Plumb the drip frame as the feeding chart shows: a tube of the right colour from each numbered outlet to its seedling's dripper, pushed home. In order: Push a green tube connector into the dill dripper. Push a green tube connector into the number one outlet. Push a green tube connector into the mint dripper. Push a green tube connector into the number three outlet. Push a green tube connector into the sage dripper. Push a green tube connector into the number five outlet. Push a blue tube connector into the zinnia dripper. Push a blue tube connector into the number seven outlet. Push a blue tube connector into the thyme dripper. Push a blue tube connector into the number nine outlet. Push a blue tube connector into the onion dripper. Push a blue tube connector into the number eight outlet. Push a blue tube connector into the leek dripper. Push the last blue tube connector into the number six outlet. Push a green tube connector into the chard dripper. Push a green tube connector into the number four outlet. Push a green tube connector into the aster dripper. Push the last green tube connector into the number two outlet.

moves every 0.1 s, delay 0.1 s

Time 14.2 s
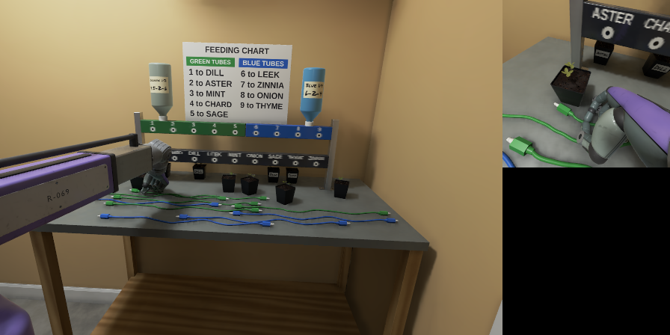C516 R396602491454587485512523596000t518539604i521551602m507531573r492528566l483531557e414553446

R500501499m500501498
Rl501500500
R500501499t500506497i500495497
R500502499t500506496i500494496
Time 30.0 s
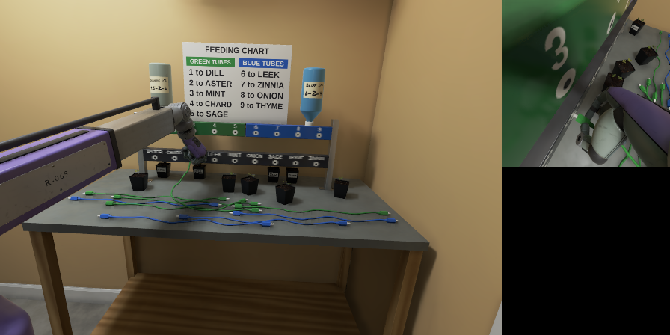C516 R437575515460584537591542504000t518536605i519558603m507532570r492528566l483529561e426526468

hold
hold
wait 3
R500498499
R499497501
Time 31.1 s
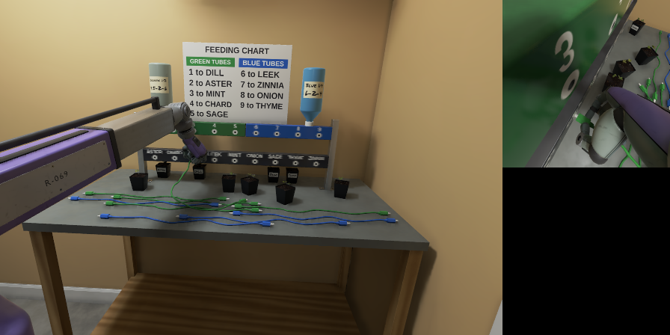C516 R437574515460584537591542503000t518537605i519558603m507532570r492528566l483529561e425526468

R498499508
R498499510
hold
R497499507
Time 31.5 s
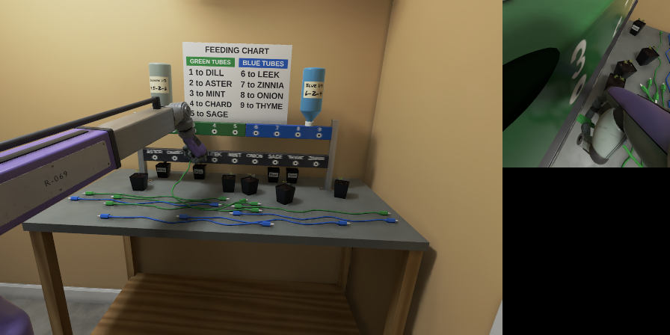C516 R437574517460584537591542503000t517537604i519558604m507532570r492528566l483529561e425526470

hold
hold
R499499501t502510493i502490494r500500498l500500501
R500498497t501500500i500499500r500500501l499500500
R500498497t500499500i500501500r499500500l501500500
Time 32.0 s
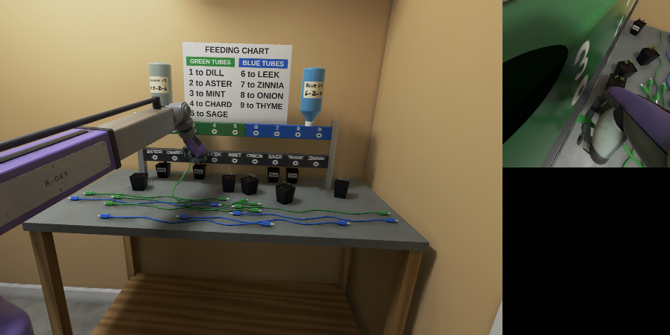C516 R437574517460583537591542503000t517537604i519558603m507532570r492528566l482529561e426526470

R500498498499500501500r500500501l501500500
R501497498t499499500i500501500r500500499l501500500
R502495497500500500500t499498500
R503491495t499494501i499504501m500500501r500500501l500500501
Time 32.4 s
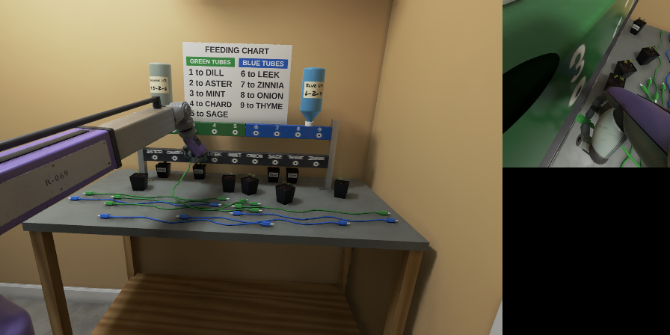C516 R437574517459583537590543503000t517536605i519561604m507532570r492528566l482528561e426525470

R504489494t500493500i499507501m500500503r499500503l501501503
Rt501494499i499506501m500502511r499502506l500503506
R502497498t501497499m500501507r499502506l501502505
Rm499503509r499502506
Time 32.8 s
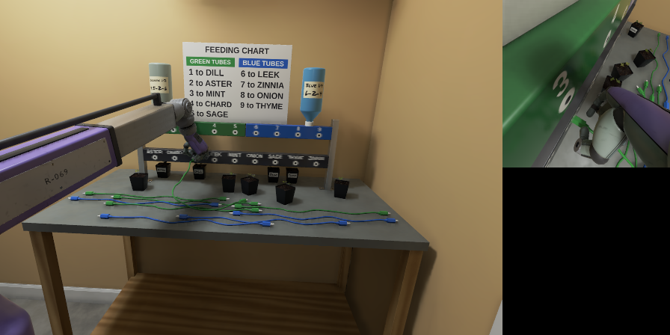C516 R438571515459584537590543503006t517529605i518567605m507533574r492529569l482529564e427523468

Rr500501503l501501502
R501497497m500503505r500501503l501501502
R504493491m500501503r500501503l501501502
R508489482500501500500m500501503l501501502
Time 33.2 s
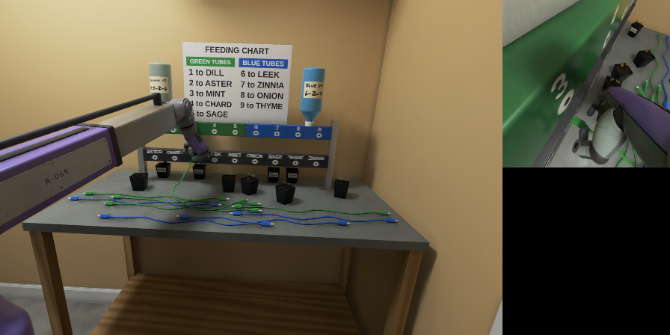C516 R439571515459584537590543503009t517528604i518568605m506536583r492531575l482531568e428522467

R515487472500503499500
R521488466500504497500m500501502r500500501l500501502
R528496463499506493500m500500502
R535504462499508491500
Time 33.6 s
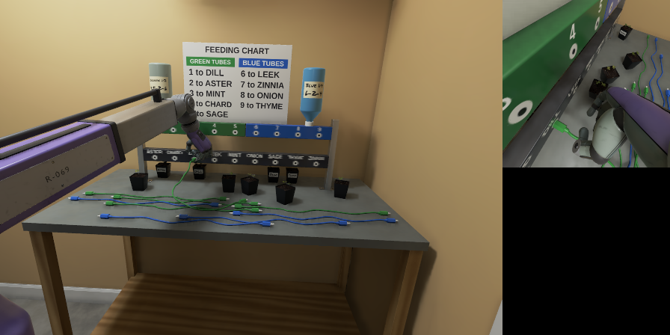C516 R445567505462584538591541500009t517528604i518568605m506536585r492532577l482531569e431519459

R537510463498508490500
R538513464497507489500
R539515465496507488500
R539516466495508488500
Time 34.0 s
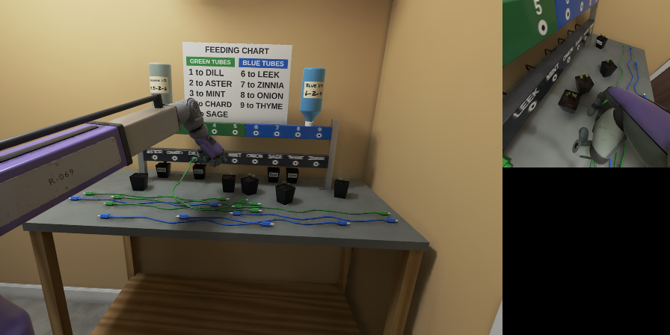C516 R461570490479589540596528489009t517528604i518568605m506536587r492532578l482532570e436524447

R539518467495510488500
R538519469496510488500
R533520473496510489500
R527521478497509491500
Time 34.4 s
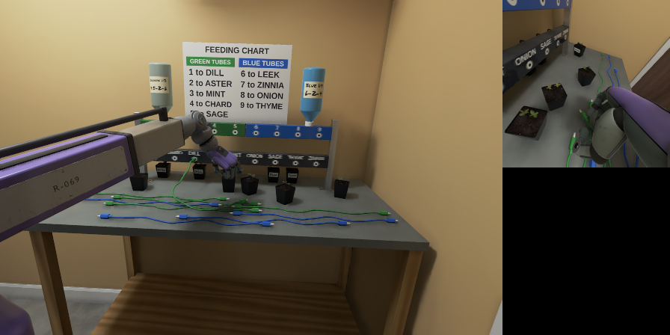C516 R479578477499593536597511476009t517528604i518568605m506536587r492532578l482532570e441532439

R518518486498507494500
R512515492498504497500
R506509496
R502503498500501499500
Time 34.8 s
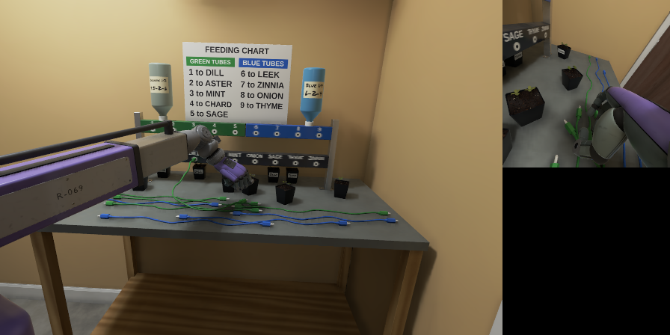C516 R488586471511594532594501466009t517528604i518568605m506536587r492532578l482532570e445541438

hold
hold
R500500500499504500500t500499500i500502500
R499501501499508500500t499495500i499505500
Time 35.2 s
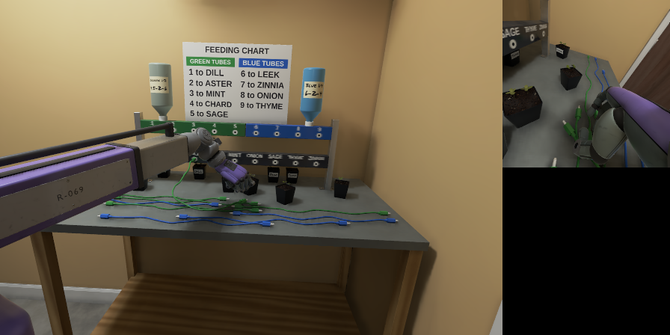C516 R489587470512594532594500466009t517528604i518568605m506536587r492532578l482532570e445542438

R499503502499513501500t499492502i499508500
R499505503499517501500t499492502i499508500
R500506504499518501500
R500507504499519501500
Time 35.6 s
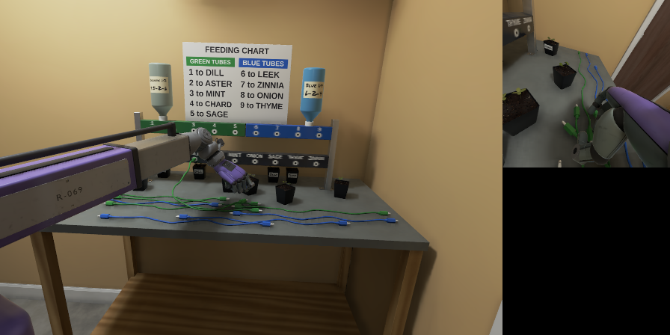C516 R488589471516594528586500450020t516521606i517575606m506536587r492532578l482532570e444543445

R500508504498519501500
R501509505498518501500
R502513505499518501500
R503516505499517501500
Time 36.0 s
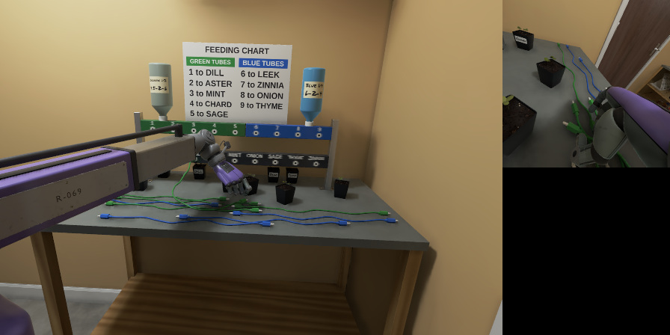C516 R489592473522595521569500428023t516519606i516577605m506536587r492532578l482532570e446546457

R503516504499513501500
R503516503500507501500
R503512501500503501500
R502507500
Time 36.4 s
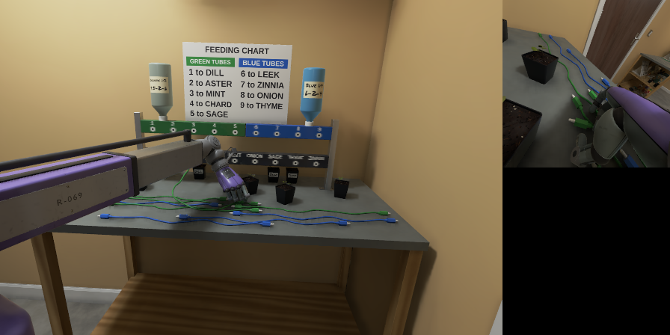C516 R490600475525596516554500416023t516519606i516577605m506536587r492532578l482532570e450552466

hold
R500500499
hold
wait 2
R500500499
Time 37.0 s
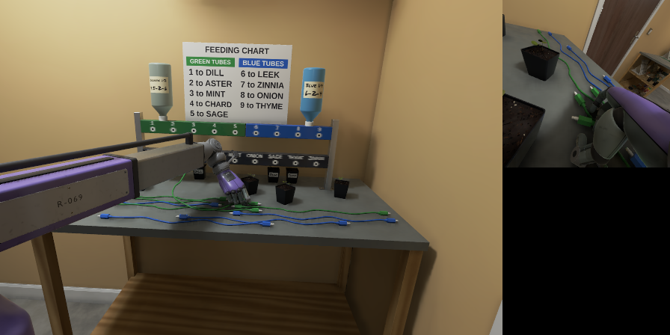C516 R490602476524596515553500415023t516519606i516577605m506536587r492532578l482532570e450554466

R500501499r499499500
R500502499
R500499499
hold
hold
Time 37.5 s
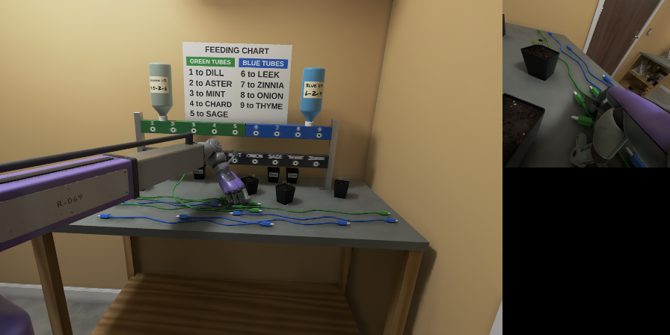C516 R490602476524596515553500415023t516519606i516577605m506536587r491531578l481532570e451554466

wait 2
Rr501500499
Rt500502499i500498500
Rt501504498i501495500
R500500499t501504498
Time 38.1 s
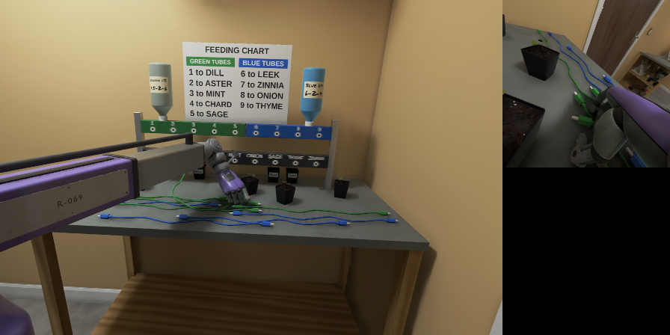C516 R490602476524596515553500415022t516519606i516577606m506536587r492531578l482532570e450554466

Rt501504499i501495500
Rt500505500i500495500
Rt500505500i500495500
Ri500495500
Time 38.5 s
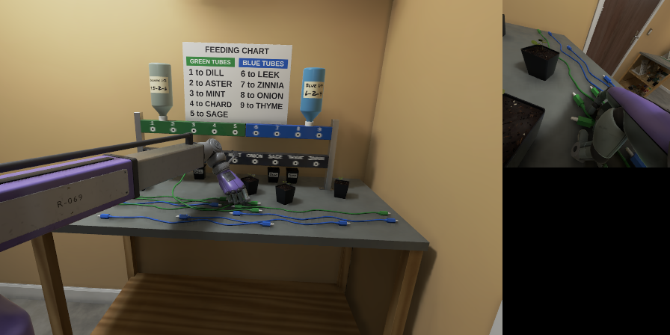C516 R490602476524596515553500416013t517525605i517570606m506536587r492531578l482532570e450554466

Ri500495499
Rt500502500i501495499
Rt500502500i501495499
Rt501503500i501495499
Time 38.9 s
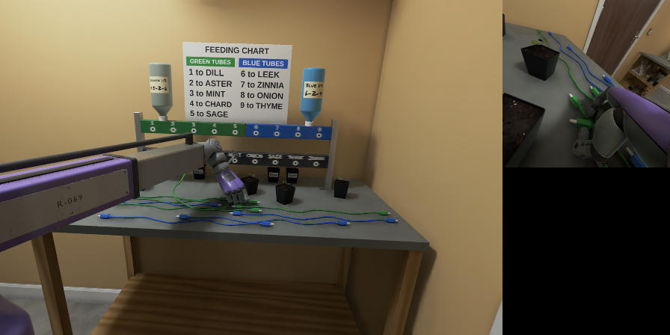C516 R490602476524596515554500416007t517528604i518565605m506536587r492531578l482532570e451554466

Rt500499499i500495499
Ri500495499
Ri501495499
Ri501495499
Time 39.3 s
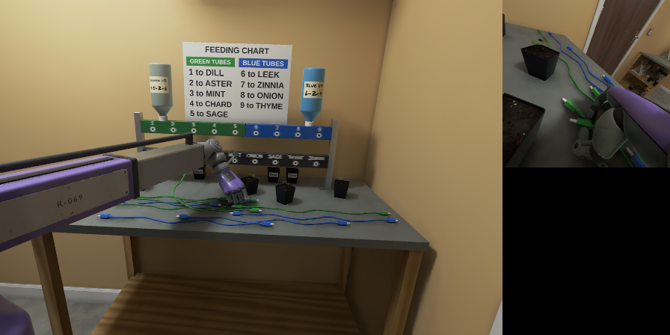C516 R490602476524596515554500416006t517527604i518560605m506536587r492531578l482532570e451554466

Ri501495498
Ri501495498
Ri501495498
Ri500499499
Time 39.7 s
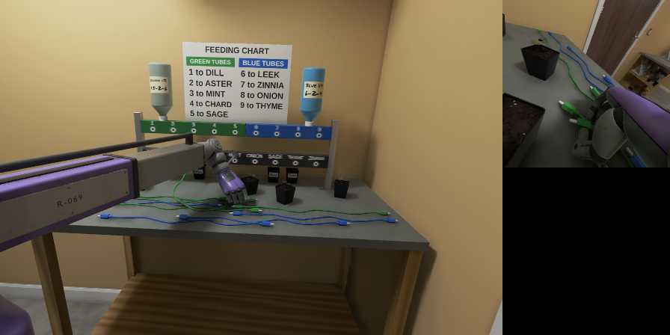C516 R490602476524596515554500416005t517527604i519557604m506536587r492531578l482532570e451554466

Rt501507498i501494496m500500498r500500498l501500499
Rt501515494i502488491m500498496r500499496l501500497
Rt502522490i504482486m500498496r500499496l502499496
Rt502522488i504481485m500498496r500499496l502499496
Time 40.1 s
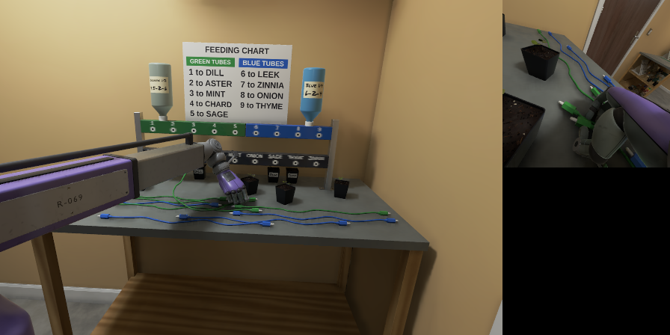C516 R490602476524596515554500416000t518530605i520556602m506535584r492531576l482532568e451554466

Rt502523486i503484489m500498496r500499496l502500496
Ri504483488m500498496r500499496l501500496
Rt501522485i504482486m500499496r500499496l501499496
Ri505480483m500499496r500499496l501499496
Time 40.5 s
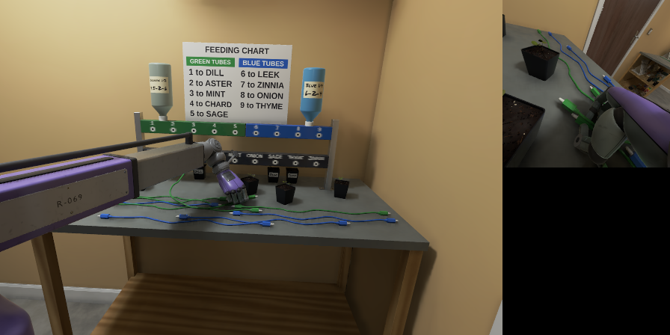C516 R490602476524596516554500416000t519534606i519555603m507533579r492529572l483531563e450554466

Rt501521484m500499496r500499496l501500496
Rm500499496r500499496
Rt501521484i505479482m500499496r500499496
Rr500500496l500501498
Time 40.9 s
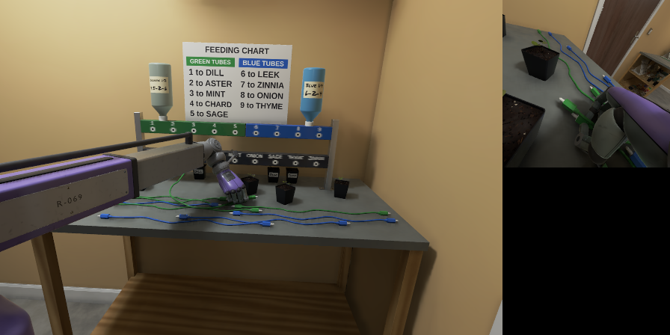C516 R490602476524596516554500416000t519535606i519555604m507532575r492528568l484530559e450554466

R500499499m500500497
hold
hold
Rt501521483i505478481m500501498r500501498
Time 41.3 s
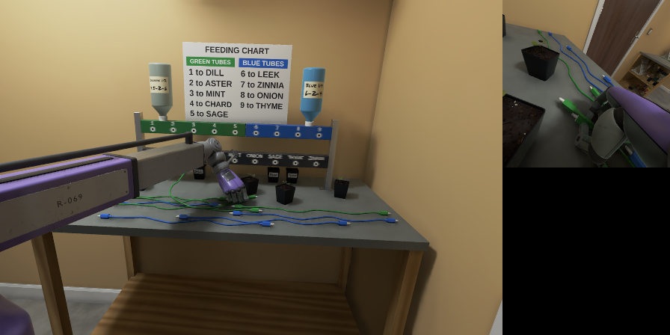C516 R490601476524596515553500416000t519535606i519555604m507532571r492529565l483531556e450553466

R500499499
hold
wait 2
Ri505479481
Rt501518486i504482485m500500502r499500501l500500502
